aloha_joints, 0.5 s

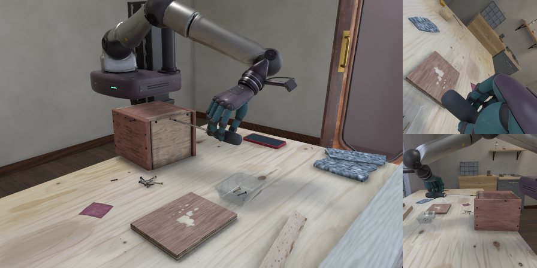R joints -77 72 37 51 99 -97 -65, 192 608 155, 22 -17 -96, 97 -6 23, 23, tips 14 27 124, 20 64 126, 3 65 125, -13 61 121, -28 61 109. Torso joints 742. Camera 825 1052 422, -73 -60 -32, -64 77 0
[-1.350, 1.250, 0.645, 0.884, 1.733, -1.689, -1.130, 0.23, 0.014, 0.027, 0.124, 0.020, 0.064, 0.126, 0.003, 0.065, 0.125, -0.013, 0.061, 0.121, -0.028, 0.061, 0.109, 0.742]

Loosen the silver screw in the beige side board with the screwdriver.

[-1.124, 1.205, 0.847, 0.934, 1.930, -1.533, -1.275, 0.08, 0.015, 0.062, 0.110, 0.020, 0.042, 0.116, 0.004, 0.054, 0.120, -0.012, 0.059, 0.121, -0.028, 0.062, 0.109, 0.742]
